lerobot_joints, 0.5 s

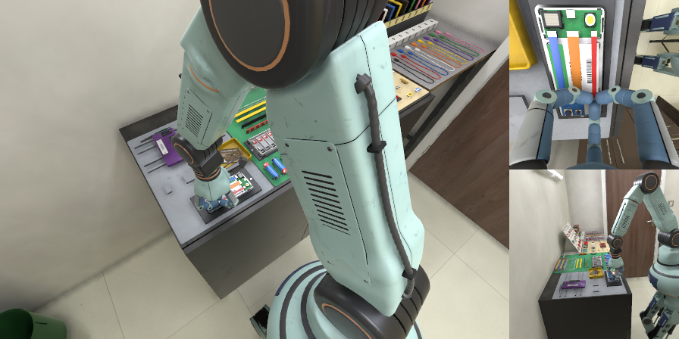R joints -12 20 129 -6 29 -132, 347 67 26, -4 -4 -100, -86 51 1, 5, tips 0 -11 133, 10 6 133, -8 5 132. Torso joints 304. Camera 29 169 643, 47 -33 -82, -57 -82 0
{"j1.pos": -11.8, "j2.pos": 19.8, "j3.pos": 128.7, "j4.pos": -6.2, "j5.pos": 28.6, "j6.pos": -132.3, "grip.pos": 4, "thumb_x.pos": 0.0, "thumb_y.pos": -11.0, "thumb_z.pos": 132.5, "index_x.pos": 9.8, "index_y.pos": 5.6, "index_z.pos": 132.6, "middle_x.pos": -7.9, "middle_y.pos": 5.3, "middle_z.pos": 131.8, "t1.pos": 303.9}

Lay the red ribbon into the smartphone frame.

{"j1.pos": -11.8, "j2.pos": 19.8, "j3.pos": 128.7, "j4.pos": -6.2, "j5.pos": 28.6, "j6.pos": -132.3, "grip.pos": 16, "thumb_x.pos": 0.0, "thumb_y.pos": -21.7, "thumb_z.pos": 133.9, "index_x.pos": 15.9, "index_y.pos": 9.2, "index_z.pos": 132.7, "middle_x.pos": -15.2, "middle_y.pos": 8.9, "middle_z.pos": 131.9, "t1.pos": 303.9}
